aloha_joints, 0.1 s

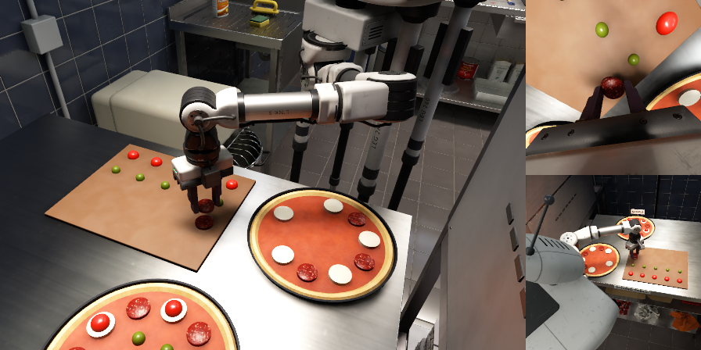R joints -68 108 89 103 73 87 64, 718 129 59, 1 1 -100, -99 15 -1, 38. Torso joints 600. Base. Camera 1020 640 614, -52 -58 -63, -76 64 4
[-1.187, 1.877, 1.551, 1.799, 1.278, 1.518, 1.118, 0.35, 0.600, 0.000, 0.000, 0.000]

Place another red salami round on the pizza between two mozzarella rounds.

[-1.333, 1.871, 1.528, 1.853, 1.278, 1.526, 1.205, 0.35, 0.600, 0.000, 0.000, 0.000]
